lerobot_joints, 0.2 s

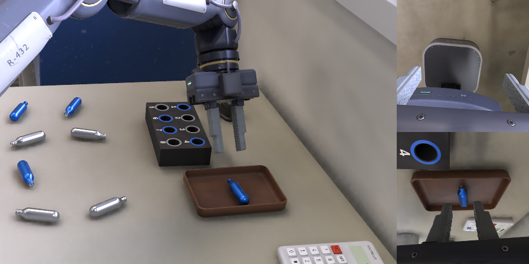R joints 37 47 -27 49 -24 89 -59, 300 -683 70, -58 -10 -81, 17 -99 0, 29. L joints -47 31 -1 86 -14 78 51, 372 -61 212, 0 0 -100, 0 -100 0, 110. Torso joints 436. Camera -558 -408 609, 84 -21 -50, -19 -98 10
{"right_j1.pos": 36.6, "right_j2.pos": 46.8, "right_j3.pos": -27.3, "right_j4.pos": 49.2, "right_j5.pos": -24.0, "right_j6.pos": 88.6, "right_j7.pos": -58.6, "right_grip.pos": 26, "left_j1.pos": -47.1, "left_j2.pos": 31.4, "left_j3.pos": -0.5, "left_j4.pos": 86.1, "left_j5.pos": -13.7, "left_j6.pos": 77.6, "left_j7.pos": 51.3, "left_grip.pos": 100, "t1.pos": 436.4}

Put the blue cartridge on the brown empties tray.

{"right_j1.pos": 35.1, "right_j2.pos": 46.4, "right_j3.pos": -27.3, "right_j4.pos": 42.3, "right_j5.pos": -24.3, "right_j6.pos": 96.3, "right_j7.pos": -60.6, "right_grip.pos": 26, "left_j1.pos": -47.1, "left_j2.pos": 31.5, "left_j3.pos": -0.5, "left_j4.pos": 86.1, "left_j5.pos": -13.7, "left_j6.pos": 77.6, "left_j7.pos": 51.3, "left_grip.pos": 100, "t1.pos": 436.4}
